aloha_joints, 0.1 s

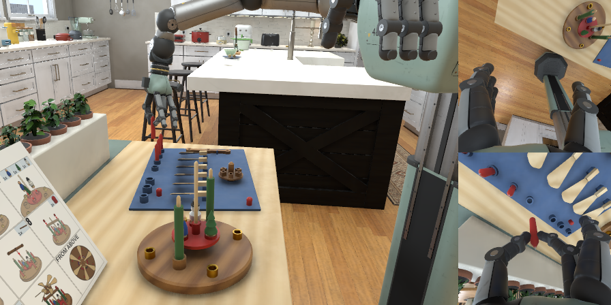R joints 100 59 -123 71 -57 20 -16, 598 -490 183, 16 17 -97, -53 84 6, 8, tips 0 -15 144, 23 79 145, 0 11 146, -23 84 143. L joints 161 47 -139 121 -78 42 -122, 417 299 479, 0 0 -100, 0 -100 0, 126, tips 0 76 145, 23 -74 147, 0 -74 147, -23 -74 147. Torso joints 824. Base. Camera 683 680 493, -26 -90 -34, -96 27 3
[2.818, 0.815, -2.419, 2.113, -1.369, 0.733, -2.122, 1.00, 0.000, 0.076, 0.145, 0.023, -0.074, 0.147, 0.000, -0.074, 0.147, -0.023, -0.074, 0.147, 1.751, 1.031, -2.145, 1.235, -0.992, 0.343, -0.281, 0.06, 0.000, -0.015, 0.144, 0.023, 0.079, 0.145, 0.000, 0.011, 0.146, -0.023, 0.084, 0.143, 0.824, 0.000, 0.000, 0.000]

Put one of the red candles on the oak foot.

[2.818, 0.815, -2.419, 2.111, -1.369, 0.733, -2.123, 1.00, 0.000, 0.076, 0.145, 0.023, -0.074, 0.147, 0.000, -0.074, 0.147, -0.023, -0.074, 0.147, 1.883, 1.046, -2.132, 1.313, -1.123, 0.341, -0.252, 0.00, 0.000, 0.003, 0.136, 0.023, 0.078, 0.145, 0.000, -0.015, 0.132, -0.023, 0.088, 0.141, 0.824, 0.000, 0.000, 0.000]
